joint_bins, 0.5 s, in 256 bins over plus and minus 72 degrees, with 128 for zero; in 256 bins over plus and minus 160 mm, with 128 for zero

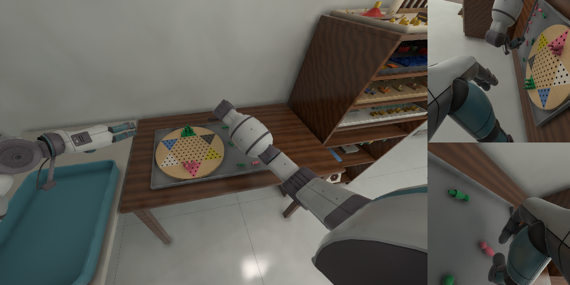R joints 51 30 -19 86 -9 -103 44, 731 -485 44, -33 -28 -90, 66 -75 -1, 9, tips 25 37 134, 26 79 135, 9 54 92. L joints 63 52 -42 115 80 -40 -67, 730 112 266, 72 -24 -66, 12 97 -22, 119, tips 21 14 152, 30 -130 154, 6 -130 154. Torso joints 481. Base. Camera 187 -35 684, 62 -30 -72, -44 -90 0

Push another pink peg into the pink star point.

128 125 127 121 126 135 131 19 128 128 128 128 128 128 128 128 128 128 128 128 128 128 128 128 255 128 128 128 128 128 128 128 128 128 128 128 128 128
